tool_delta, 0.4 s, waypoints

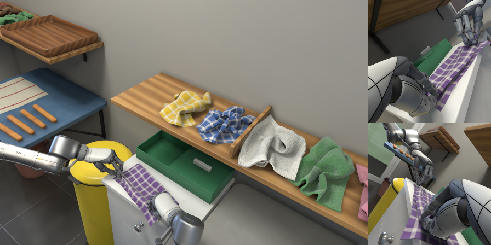R -45 874 629, -24 88 40, -46 -47 75, 0, tips 18 49 132, 26 60 136, 7 57 134, -11 45 62. L -211 874 798, 45 89 5, -89 46 -8, 0, tips 19 -50 132, 26 -58 135, 6 -56 134, -11 -45 62. Base. Camera 1637, 4 60 80, 100 -7 0

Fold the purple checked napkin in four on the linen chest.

R500500494500500500534t496477502i500515500m500518501r500498510 L501500495500500500528t496522503i499486500m501483502r500502508 B500500500
